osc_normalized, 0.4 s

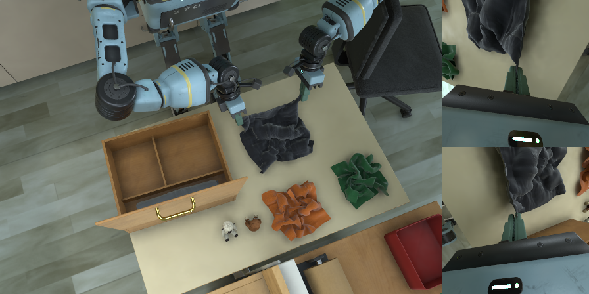R 448 0 853, 38 13 -91, 92 -1 39, 2. L 441 229 857, 37 -13 -92, -93 1 -37, 2. Base. Camera 902 -242 2017, -31 13 -94, 35 94 1

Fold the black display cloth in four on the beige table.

[-0.281, 0.002, -0.165, 0.003, 0.038, -0.001, 1.00, -0.286, 0.003, -0.153, -0.003, 0.036, 0.003, 1.00, 0.000, 0.000, 0.000]
